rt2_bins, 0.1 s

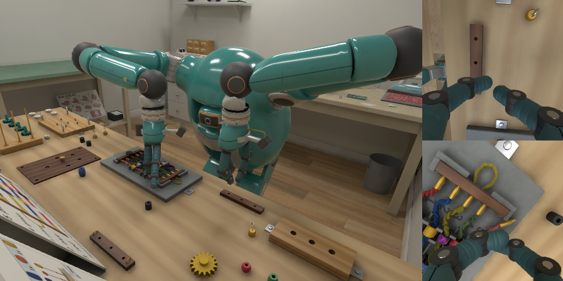R 439 33 50, 8 7 -99, 76 64 11, 29, tips 0 8 135, 12 104 128, -12 4 142. L 381 243 93, -7 0 -100, 100 0 -7, 48, tips 0 9 145, 12 -9 146, -12 -103 128. Base. Camera 851 517 434, -73 -54 -42, -60 80 4

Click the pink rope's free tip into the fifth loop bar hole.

0 128 128 128 128 128 128 226 128 128 128 128 128 128 128 128 128 128 128 128 128 128 128 157 128 128 128 128 128 128 128 128 128 128 128 128
